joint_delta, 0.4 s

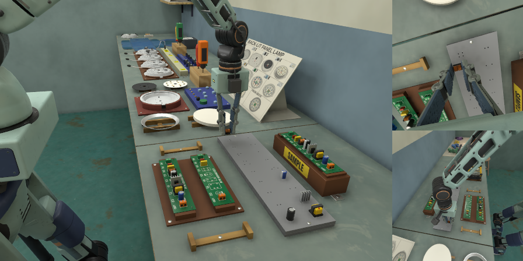R joints -13 51 10 85 -12 44 -65, 569 190 72, 1 0 -100, 100 5 1, 20. Torso joints 400. Base. Camera 304 -591 467, 18 88 -45, 98 -20 0

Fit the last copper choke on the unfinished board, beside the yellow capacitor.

R585393506692496419448492 B500500500
